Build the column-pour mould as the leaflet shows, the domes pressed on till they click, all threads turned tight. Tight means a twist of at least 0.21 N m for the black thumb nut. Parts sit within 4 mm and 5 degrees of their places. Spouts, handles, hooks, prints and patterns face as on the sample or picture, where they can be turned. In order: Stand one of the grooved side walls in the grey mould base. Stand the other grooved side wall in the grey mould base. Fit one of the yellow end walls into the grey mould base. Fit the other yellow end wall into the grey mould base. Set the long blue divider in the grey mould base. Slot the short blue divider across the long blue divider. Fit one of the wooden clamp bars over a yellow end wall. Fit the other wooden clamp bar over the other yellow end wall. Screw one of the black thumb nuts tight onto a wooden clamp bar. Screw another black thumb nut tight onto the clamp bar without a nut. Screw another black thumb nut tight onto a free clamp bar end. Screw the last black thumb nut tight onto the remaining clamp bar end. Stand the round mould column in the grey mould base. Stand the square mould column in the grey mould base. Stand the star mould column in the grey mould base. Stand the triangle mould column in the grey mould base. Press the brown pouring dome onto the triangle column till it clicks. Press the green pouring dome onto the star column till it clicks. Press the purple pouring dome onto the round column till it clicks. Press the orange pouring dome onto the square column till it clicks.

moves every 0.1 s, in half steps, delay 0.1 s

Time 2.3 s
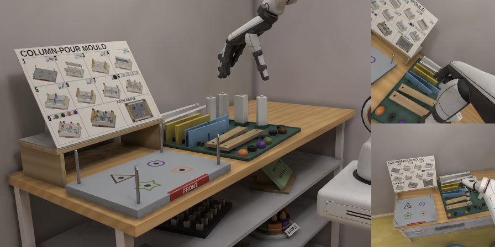C513 R544538600501600500421501561136t521485675i530648677m506649678r482650673l460647646e638468504

hold
R500494500
R500482500e500484500
R502466499e500466500
R502454499e500456500
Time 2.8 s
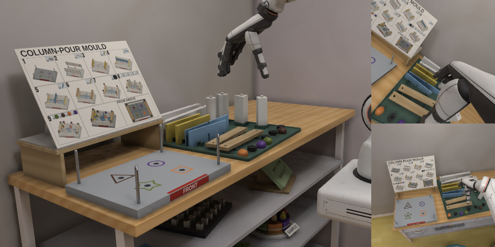C513 R544534600501600500421501561136t521485675i530648677m506649678r482650673l460647646e638464504

R502446499e500456500
R500450500e500458500
R501456502e500458500
R501460502e500458500
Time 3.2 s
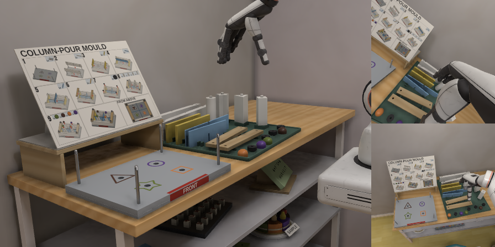C513 R544523599501600500421501561136t521485675i530648677m506649678r482650673l460647646e639455504

R503458500e500458500
R502456499e500458500
R502464499e500458500
R500476500e500462500
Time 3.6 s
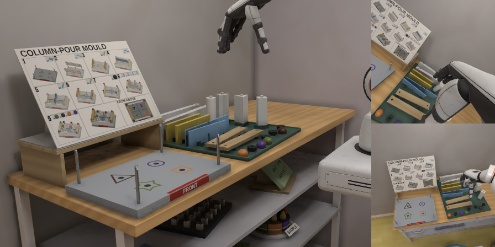C513 R544515599501600500421501561136t521485675i530648677m506649678r482650673l460647646e639446503

hold
hold
hold
hold
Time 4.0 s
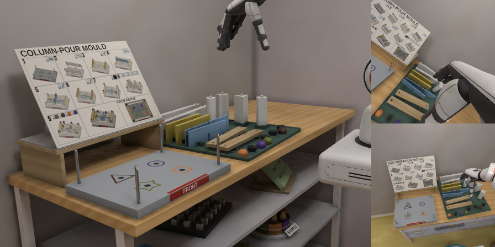C513 R544514599501600500421501561136t521485675i530648677m506649678r482650673l460647646e638444504

hold
R498502504t500504501i500496501m500496500r500496500l500497502
R494506509t500510501i500490501m500490500r500490500l500493504
R489512515t500511501i500488501m500488500r500488500l500492504
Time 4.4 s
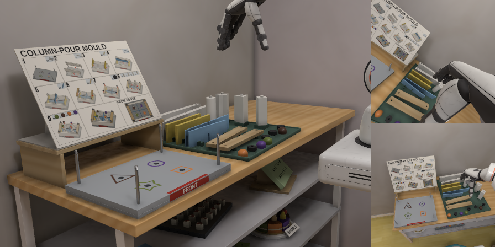C513 R543515600501600500421501561134t521489676i530643678m506645678r482645673l460644648e638443505

R484516522t500512500i500488500m500488500r500488500l501492504
R477524529501498502500t500512500i500489500m500488500r500488500l501492504
R471528535t500512500i500489500m500488500r500488500
R468532541501498502500t500513500i500489500m500488500r500488500l500491503
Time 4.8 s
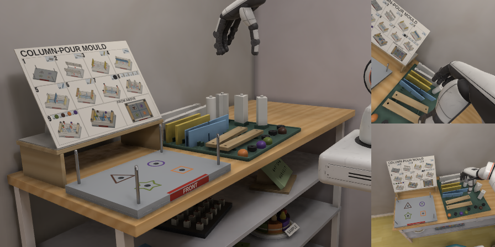C513 R538519606500600500420500560103t521504677i530628678m506629678r482629673l461634652e632442511

R464536543t500512500i500489500m500488500r500488500l500493503
R463538544502498503500t500511500i500489500m500488500r500488500l500490502
R464536546t500510500i500489500m500488500r500488500l500488501
R462536547502498503500t500510500i500488500m500488500r500488500l500488500
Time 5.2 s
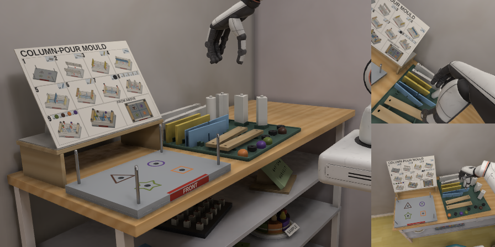C513 R530528616500600500419500559074t521518677i530614678m506614678r482614673l461621655e624443522

R464538546502498503500t500509500i500488500m500488500r500488500l500490500
R464538546t500509500i500487500m500488500r500488500l500489500
R462536547502498503500t500509500i500487500m500488500r500488500l500489500
R461536545502498503500t500509500i500493500m500489500r500489500l500489500
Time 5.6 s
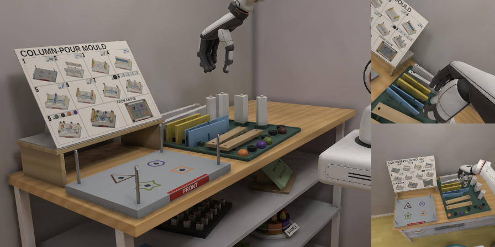C513 R521536626499600500418499558048t521529677i530598678m506599678r482599673l461607655e615445533

R464536546t500510500i500493500m500495500r500495500l500489500
R464536546503498505500t500501500i500498500m500499500r500497500l500495500
R464536546t501511498i500490498m500496499l500495500
R465536544t500501500i500499500m500498500
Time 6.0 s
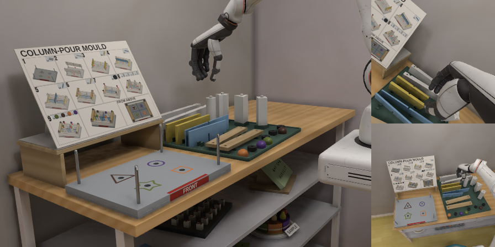C513 R513544636498600501417498556034t522537676i530591678m506593678r482593673l461597655e606450544

R464536546502498503500t500504500
R464536546t500505499i500499500m500498500
R464536546t502523494i500489497m500494498
R463536544502498503500t500502500i500499500m500499500
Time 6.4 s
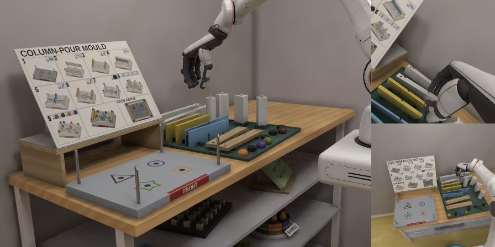C513 R504553646497600501417497555019t522547675i530587677m506589677r482592673l461595655e598457554

R463534544503498505500t499494502i500505501m500503501
R464536546m500504501
R464534546502498503500
R464536546502498503500
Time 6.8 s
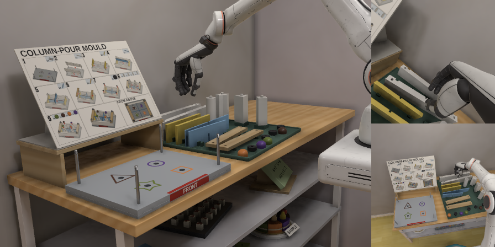C513 R496561656496600502416496554028t521542677i530591678m506591678r482592673l461595655e591467564

R464534546
R466534542502500503500
R470528537503498505500
R475522530
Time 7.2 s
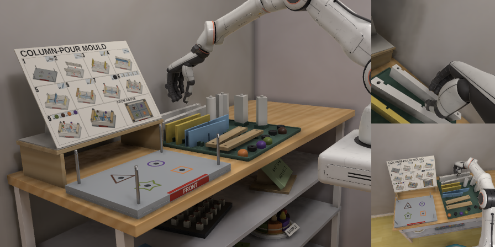C513 R488569665495600502415495552029t521542677i530592678m506591678r482592673l461595655e585479572

R481516526
R487510517
R493506510
hold
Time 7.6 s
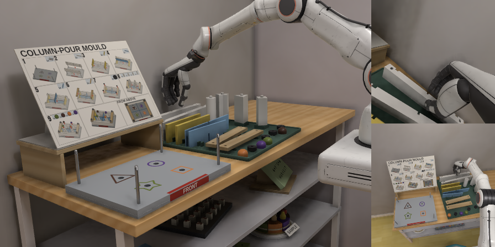C513 R485572669494600503415494552029t521542677i530592678m506591678r482592673l461595655e582485575

R500498500
hold
hold
hold
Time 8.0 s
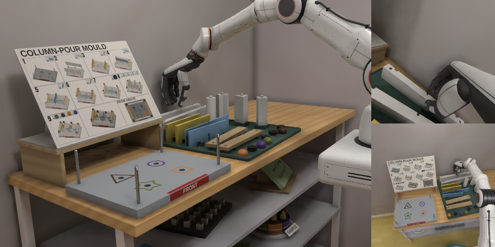C513 R485572669494600503415493552029t521542677i530592678m506591678r482592673l461595655e582485575

R502496499
R502494499
hold
R503496498
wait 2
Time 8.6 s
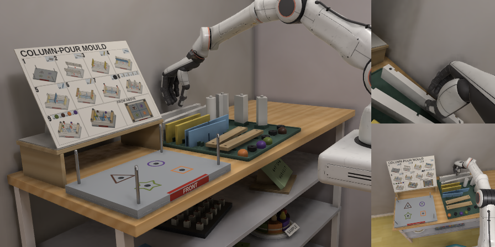C513 R485572669494600503415493552029t521542677i530592678m506591678r482592673l461595655e582485575

R497502500503498505500
R494510502507498510500
R495518503508500511500
R497522502508500511500
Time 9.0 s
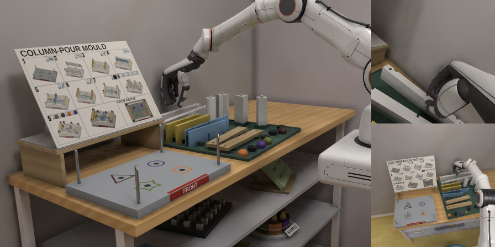C513 R483573670489599506415488551029t521542677i530592678m506591678r482592673l461595655e583484575

R498524501
R503524500
R502524499
R502522499
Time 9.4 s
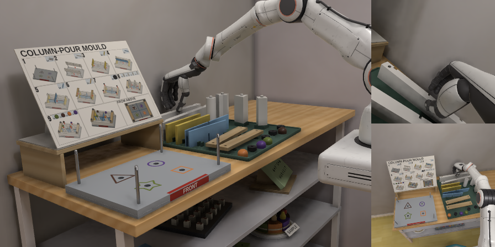C513 R483579671486599509416483551029t521542677i530592678m506591678r482592673l461595655e583485576

R500518497
R502512499
R502506499
hold
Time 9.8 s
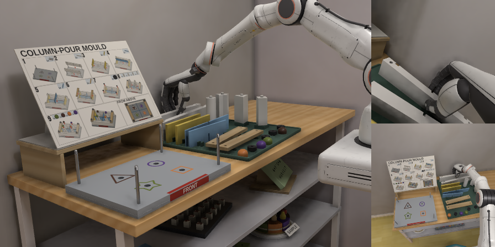C513 R483583671486599509416483551029t521542677i530592678m506591678r482592673l461595655e582486576

hold
Rt500504500i500496500m500498500r500497500l500496500
Rt500506500i500494500m500495500r500495500l500494500
Ri500494500r500495500l500494500
Rt500501500i500494500m500495500r500495500l500494500
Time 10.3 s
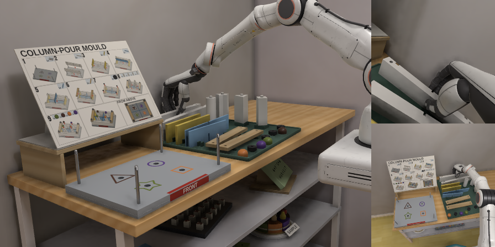C513 R483583671486599509416483551022t521545677i530587678m506588678r482589673l461591655e582486576

Ri500499499m500495500r500495500l500494500
Rt500499499i500499499m500495500r500495500l500494500
R502498496t500503499i500497499m500500499r500494500l501495500
Rt501511497i500492498m500499499r500495500
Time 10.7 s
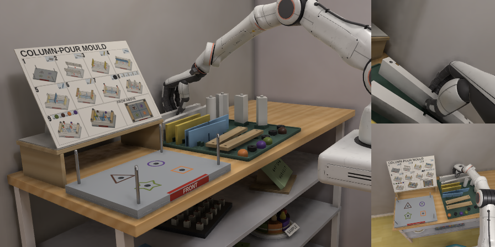C513 R483583671486599509416483551020t521543677i530586678m506584678r482583673l460583655e582486576

Rt502520495i499488497m500498498r500498499
Rt502526492i499486496m500495498r500496498
Ri499487496
R502490499t502523493
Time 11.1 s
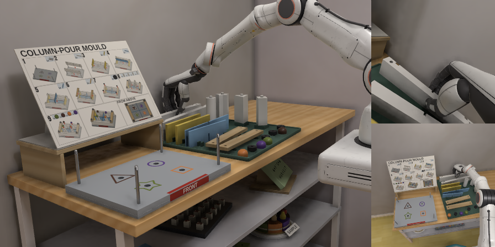C513 R483583670486599509416483551017t521546676i530585678m506584677r482582673l461581655e582486576

R502482499
R502464499
R502448499i499486495
R502430499
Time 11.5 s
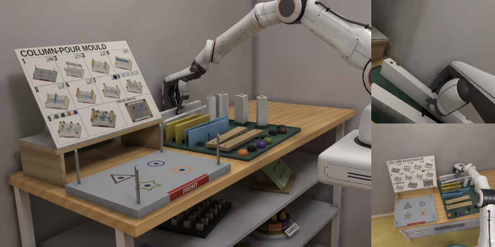C513 R483578670486599509416483551017t522546677i530585678m506583677r482581673l461581655e583484575

R503420498
R504414495
R507412490
R515416480
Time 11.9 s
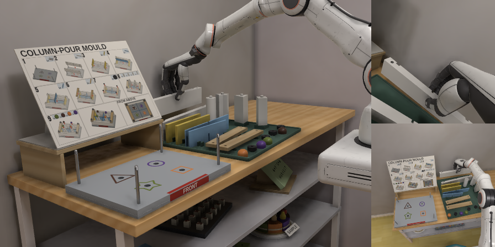C513 R483561670486599509416483551017t521546677i529585678m506583677r482580672l461581655e585478572

R525422470
R535436456
R542444445
R552452431
